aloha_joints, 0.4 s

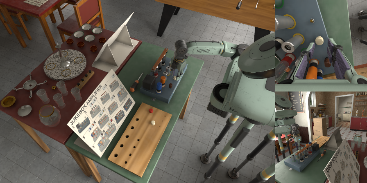R joints 97 102 -75 125 108 -95 -39, 545 -197 84, 1 0 -100, -94 34 0, 36. Torso joints 620. Base. Camera 303 780 1189, 29 -53 -79, -89 -46 -2
[1.686, 1.779, -1.307, 2.182, 1.892, -1.655, -0.687, 0.30, 0.620, 0.000, 0.000, 0.000]

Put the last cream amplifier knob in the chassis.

[1.609, 1.850, -1.207, 2.354, 2.018, -1.613, -0.492, 0.32, 0.620, 0.000, 0.000, 0.000]
